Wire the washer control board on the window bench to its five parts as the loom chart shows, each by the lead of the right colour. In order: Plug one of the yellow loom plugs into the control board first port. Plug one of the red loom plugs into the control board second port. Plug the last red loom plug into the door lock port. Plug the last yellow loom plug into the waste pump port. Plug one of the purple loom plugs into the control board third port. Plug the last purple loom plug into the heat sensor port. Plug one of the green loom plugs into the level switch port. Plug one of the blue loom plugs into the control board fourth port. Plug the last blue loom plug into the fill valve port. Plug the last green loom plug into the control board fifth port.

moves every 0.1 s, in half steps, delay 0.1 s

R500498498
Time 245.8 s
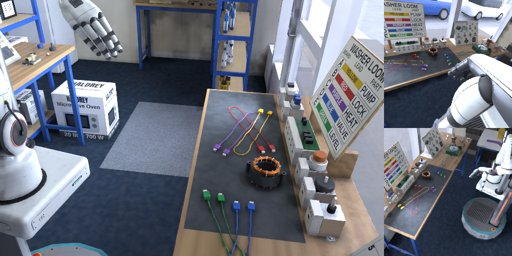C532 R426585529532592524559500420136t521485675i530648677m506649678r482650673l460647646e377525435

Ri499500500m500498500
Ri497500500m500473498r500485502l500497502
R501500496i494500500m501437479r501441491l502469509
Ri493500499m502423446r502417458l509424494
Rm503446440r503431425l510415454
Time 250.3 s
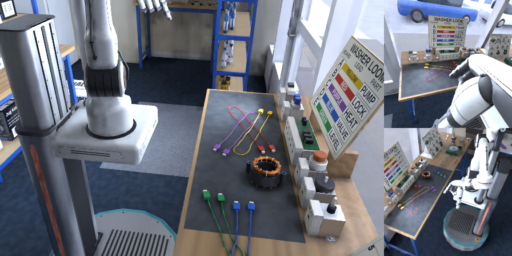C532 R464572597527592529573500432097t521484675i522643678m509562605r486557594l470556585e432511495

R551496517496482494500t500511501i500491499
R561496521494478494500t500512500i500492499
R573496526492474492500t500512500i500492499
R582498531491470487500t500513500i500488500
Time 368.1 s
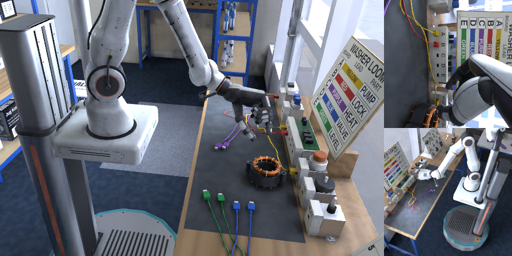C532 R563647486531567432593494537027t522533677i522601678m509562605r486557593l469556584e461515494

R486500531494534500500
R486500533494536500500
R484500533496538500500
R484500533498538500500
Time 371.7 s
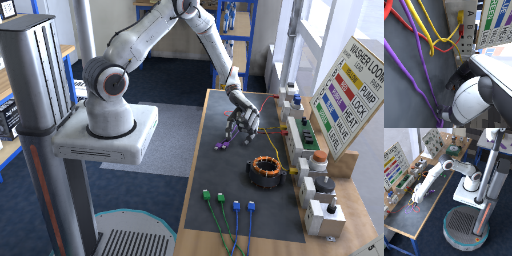C532 R549672511463564433585495448027t522533677i522601678m509562605r486557593l469556584e491548529

R476498501
R472498498
R474498495
R478498491
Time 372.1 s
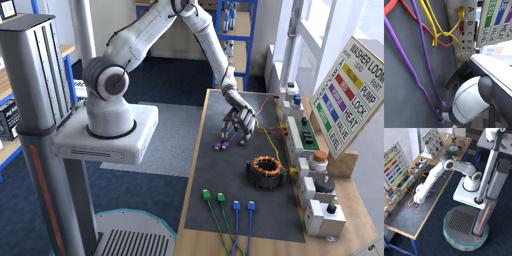C532 R544672511463564433585494448026t521533677i522601678m509562605r486557593l469556584e488546529

R481498487
R485498483
R489500483
R493500488
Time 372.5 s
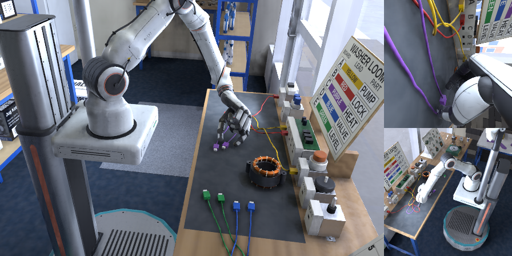C532 R540672509463564433585494448026t521533677i522601678m509562605r486557593l469556584e487544528

R496502492
hold
R498500496t501499500
hold
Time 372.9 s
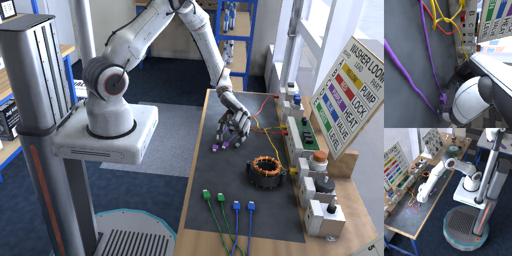C532 R540672507463564433585495448027t520533676i522601678m509562605r486557593l469556584e488544528

hold
R496500500t502502500i500499500
R494500502t501504500i500497500
R494500502t501504500
Rt501504500i499497500
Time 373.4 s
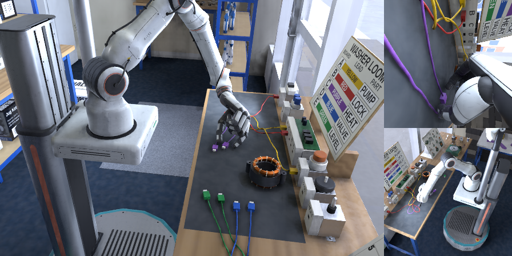C532 R539672508463564433585495448023t520536676i522599678m509562605r486557593l469556584e487544528

R496498500i499497500
Rt502504500i500496500
Ri500496500
Rt501503500i500496500
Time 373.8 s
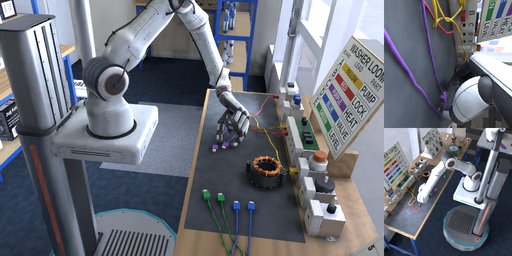C532 R539672508463564433585495448018t520539676i522595678m509562605r486557593l469556584e487544528

Rt501503500i500496500
Rt501504500i500496500
Rt501504500i500496500
Rt501504500i500496500
